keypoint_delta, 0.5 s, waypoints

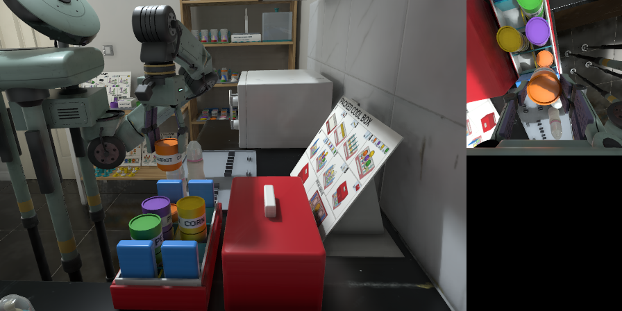R -153 226 683, -1 100 0, -96 -1 29, 55. Base. Camera 451, -1 35 94, 100 3 0

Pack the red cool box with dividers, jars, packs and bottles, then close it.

R489525474491500501507500494 B500500500
